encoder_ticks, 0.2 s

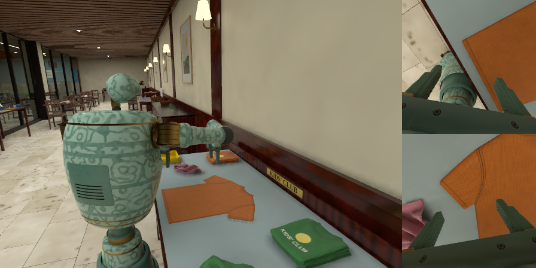R joints 82 44 -78 73 114 -108 117, 569 -327 157, 0 0 -100, -82 -58 0, 91. L joints 100 3 -100 104 119 -96 120, 349 -56 181, 0 0 -100, -18 -98 0, 91. Torso joints 333. Base. Camera -826 -620 659, 94 25 -23, 25 -97 -3
2986,2549,1162,2882,3344,824,3384,91,3181,2078,909,3235,3403,960,3412,91,333,0,0,2048

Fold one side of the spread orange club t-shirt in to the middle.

2958,2525,1171,2847,3305,857,3312,81,3132,2081,901,3223,3349,961,3316,81,333,0,0,2048
